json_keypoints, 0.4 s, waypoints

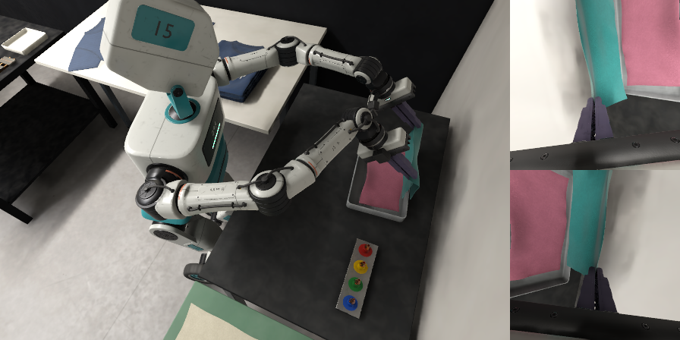R 730 -34 157, 72 -13 -68, 67 -11 73, 3. L 765 166 153, 72 -13 -69, -68 12 -73, 3. Base. Camera 424 -575 945, -16 53 -83, 98 16 -8
{"right": {"points": [644.2, -18.0, 238.8, 722.6, -32.6, 148.4, 738.0, -35.2, 165.0]}, "left": {"points": [679.5, 181.3, 235.8, 757.6, 167.4, 145.1, 773.0, 164.7, 161.6]}, "base": [0.0, 0.0, 0.000]}

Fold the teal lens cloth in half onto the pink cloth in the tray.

{"right": {"points": [674.4, -20.9, 229.7, 759.6, -36.8, 145.8, 774.3, -39.2, 164.6]}, "left": {"points": [709.2, 178.3, 226.8, 795.0, 163.2, 143.4, 809.2, 160.7, 161.8]}, "base": [-0.1, -0.1, 0.000]}
